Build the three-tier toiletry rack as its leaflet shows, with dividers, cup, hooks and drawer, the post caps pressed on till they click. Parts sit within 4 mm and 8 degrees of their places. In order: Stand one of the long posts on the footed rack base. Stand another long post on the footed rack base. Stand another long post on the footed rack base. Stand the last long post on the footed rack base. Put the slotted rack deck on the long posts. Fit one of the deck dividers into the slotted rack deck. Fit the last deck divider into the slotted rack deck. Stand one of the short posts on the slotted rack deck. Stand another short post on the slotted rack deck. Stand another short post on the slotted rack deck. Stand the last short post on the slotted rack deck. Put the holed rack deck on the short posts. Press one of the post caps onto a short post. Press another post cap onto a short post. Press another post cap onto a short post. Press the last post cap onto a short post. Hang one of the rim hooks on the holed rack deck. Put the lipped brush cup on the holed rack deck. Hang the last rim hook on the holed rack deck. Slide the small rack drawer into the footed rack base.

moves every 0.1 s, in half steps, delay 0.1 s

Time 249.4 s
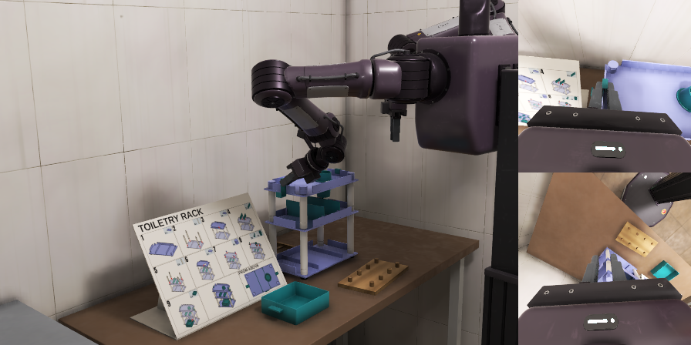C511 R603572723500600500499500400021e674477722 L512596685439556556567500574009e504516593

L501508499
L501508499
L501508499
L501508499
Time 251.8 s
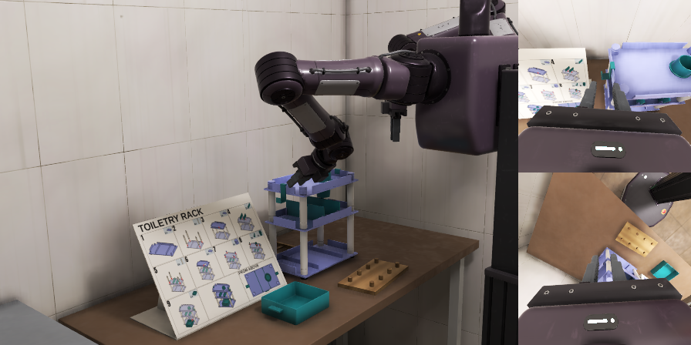C511 R603572723500600500499500400021e674477722 L519595667452562562579501561030e509515564

L497542452493524498500e545530412
L498556438492536497500e561522397
L500564428492548497500e567508403
L500568422492556497500e554492431
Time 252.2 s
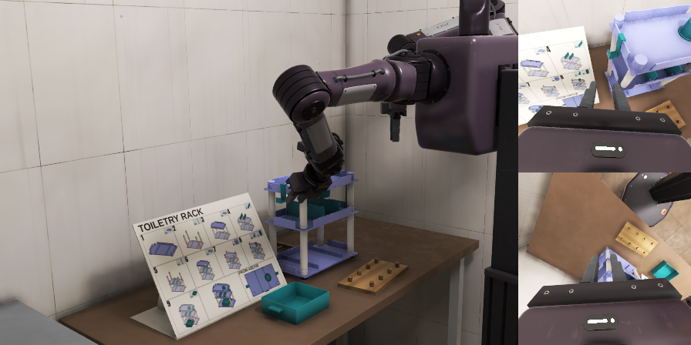C511 R603572723500600500499500400021e674477723 L518607654470566569592502538030e522520542

Re497500500 L502570421493560495500e530480465
Re499502499 L503568422495564494500e505480493
L503566425500564494500e489490512
L503564425505562493500e476506524
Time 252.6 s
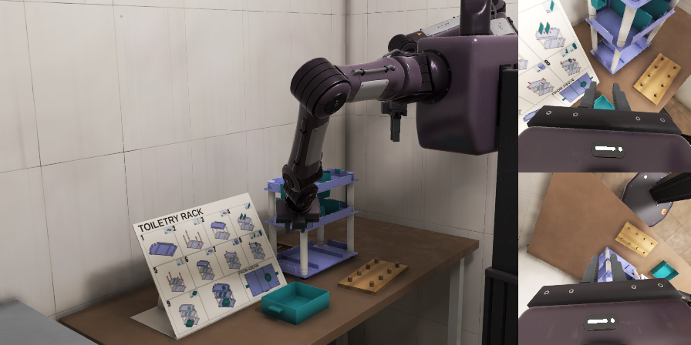C511 R603572723500600500499500400021e674477722 L517623636506569572600500491030e525516539

L502562421506558495500e470516535
L502562418509552495500e463522546
L502562421512546495500e461532556
L499562423510540496500e468542555
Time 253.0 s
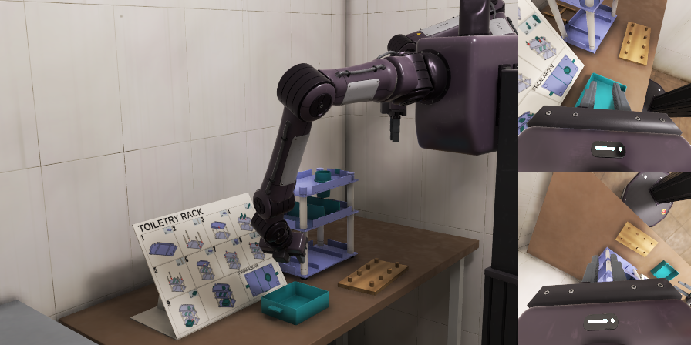C511 R603572723500600500499500400021e674477722 L517637619538563568588498453030e518521548

L498562422507532496500e474554552
L497560425507526496500e485562546
L495550437507520499500e494564535
L499538453504512499500
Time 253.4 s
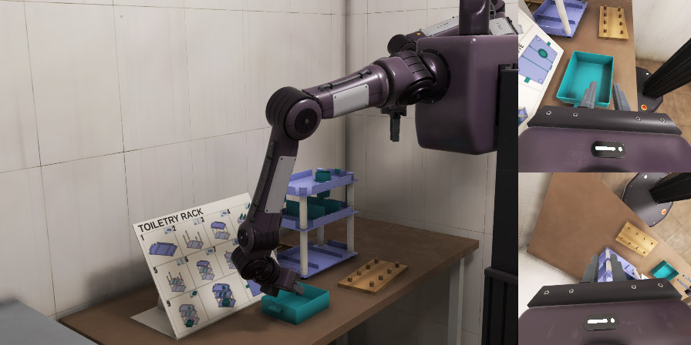C511 R603572723500600500499500400021e674477722 L515650603553558562576500435030e514533557

L500522473503506500500
L502508487
L503500497500500500500
L501498501
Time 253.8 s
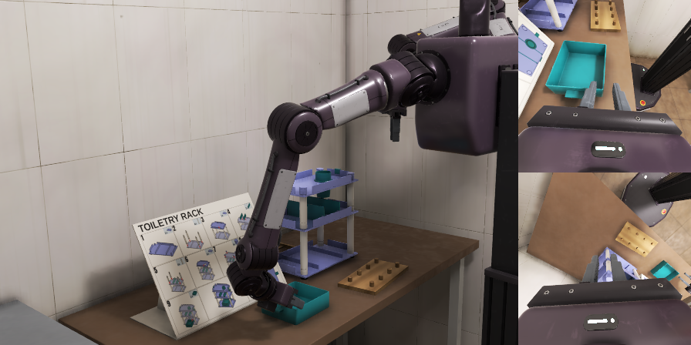C511 R603572723500600500499500400021e674477722 L515653599555557561574500433030e515538558

hold
hold
L511508509
L521516521
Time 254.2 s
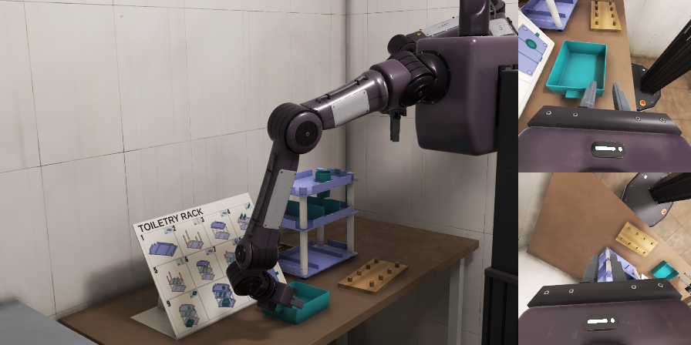C511 R603572723500600500499500400021e674477722 L515654599555557561574500433030e515538559

L525520526
L524520524499500501500
L523520523
L519516518
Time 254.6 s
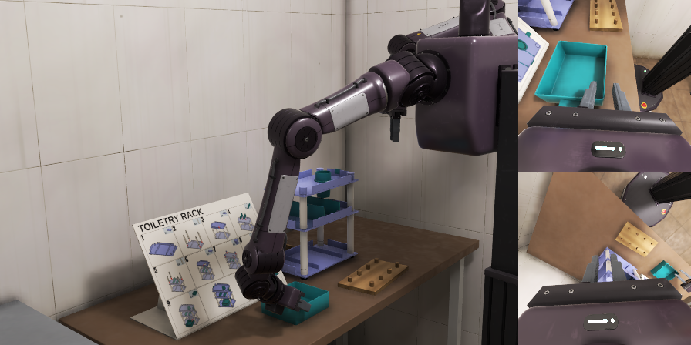C511 R603572723500600500499500400021e674477722 L521659606555557561574500433030e515542562

L514508509
L505502503
hold
L501498499500500500470
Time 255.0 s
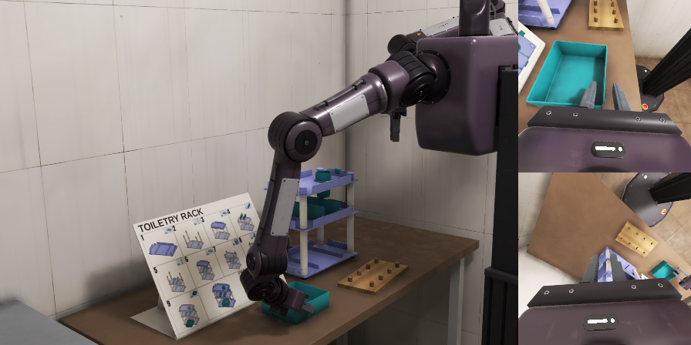C511 R603572723500600500499500400021e674477722 L522660607555557561574500433030e515543562

hold
hold
hold
hold
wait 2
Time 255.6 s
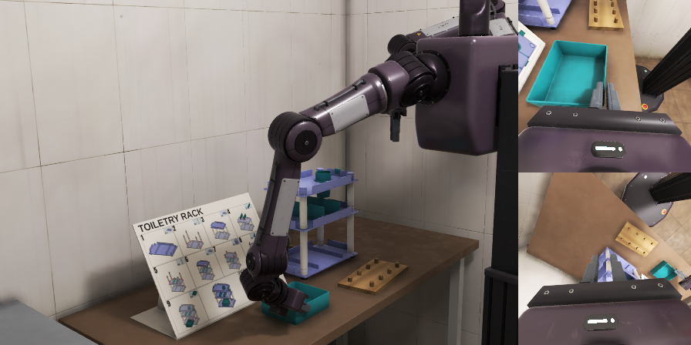C511 R603572723500600500499500400021e674477722 L522660607555557561574500433003e515543562

hold
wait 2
L503476500
L510456502
L532452509
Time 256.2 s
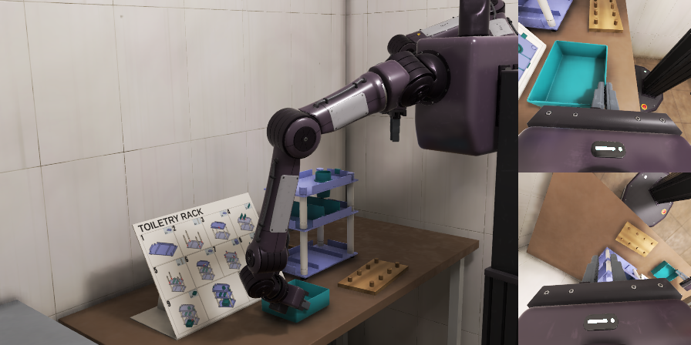C511 R603572723500600500499500400021e674477722 L522657607555558560574500433003e514541562

L557456519
L572456535
L581454549
L583454557
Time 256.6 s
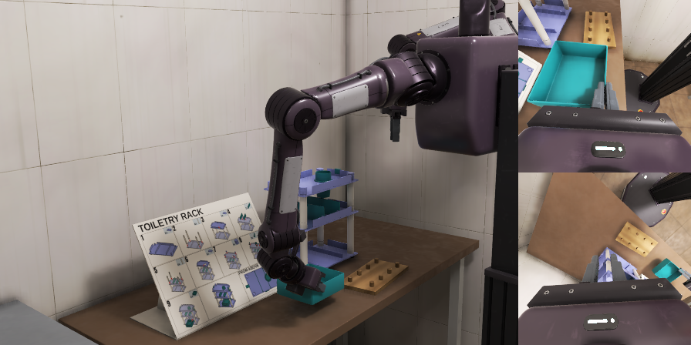C511 R603572723500600500499500400021e674477722 L537646614555558560574500433003e514528555

L580456563
L575464572
L570474579500498500500
L566484586496486501500
